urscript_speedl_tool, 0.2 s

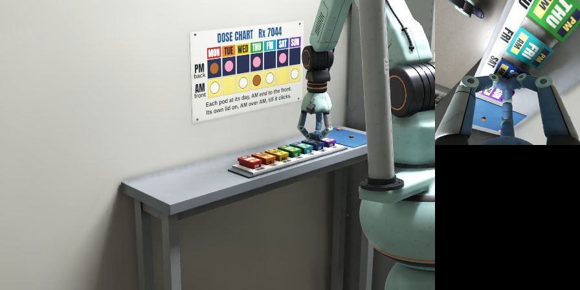R 291 525 1873, 0 100 1, -65 0 76, 0, tips 0 -6 132, 5 3 131, -6 3 132. Base. Camera 1416, 0 28 96, 100 2 0

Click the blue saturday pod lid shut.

speedl(in_tool([0.026, 0.003, 0.031, -0.03, 0.02, 0.00]), a=5)
rq_move(224)
set_thumb([0.000, 0.000, 0.000])
set_index([0.000, 0.000, 0.000])
set_middle([-0.003, -0.001, 0.005])
set_base([0.000, 0.000, 0.00])
